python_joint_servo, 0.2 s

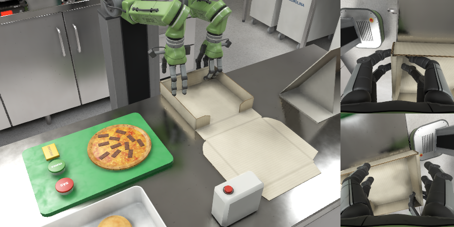R joints -12 -9 62 52 128 139 -26, 493 -105 91, -6 1 -100, -97 25 6, 119, tips 19 -67 147, 18 68 147, -18 67 147, -18 -68 147. L joints -13 -9 28 87 56 -132 -116, 439 82 23, 0 -12 -99, 100 0 0, 19, tips 18 19 145, 18 -16 144, -18 -17 144, -18 17 145. Torso joints 830. Base. Camera 1381 -633 780, -67 39 -63, 50 87 0
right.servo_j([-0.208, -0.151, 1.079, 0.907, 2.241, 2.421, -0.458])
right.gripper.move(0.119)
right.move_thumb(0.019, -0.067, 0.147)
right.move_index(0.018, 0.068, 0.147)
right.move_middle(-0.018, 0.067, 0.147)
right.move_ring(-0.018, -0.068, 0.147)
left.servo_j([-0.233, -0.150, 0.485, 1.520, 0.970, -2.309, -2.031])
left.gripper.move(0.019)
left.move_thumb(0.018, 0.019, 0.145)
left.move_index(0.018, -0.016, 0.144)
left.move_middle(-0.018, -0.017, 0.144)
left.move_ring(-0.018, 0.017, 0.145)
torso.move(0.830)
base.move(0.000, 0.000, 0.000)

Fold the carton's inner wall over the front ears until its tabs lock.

right.servo_j([-0.247, -0.178, 1.066, 0.978, 2.223, 2.442, -0.276])
right.gripper.move(0.121)
right.move_thumb(0.019, -0.069, 0.147)
right.move_index(0.018, 0.069, 0.147)
right.move_middle(-0.018, 0.069, 0.147)
right.move_ring(-0.018, -0.069, 0.147)
left.servo_j([-0.209, -0.145, 0.483, 1.516, 0.964, -2.305, -2.041])
left.gripper.move(0.004)
left.move_thumb(0.018, 0.011, 0.142)
left.move_index(0.018, -0.004, 0.140)
left.move_middle(-0.018, -0.003, 0.139)
left.move_ring(-0.018, 0.002, 0.139)
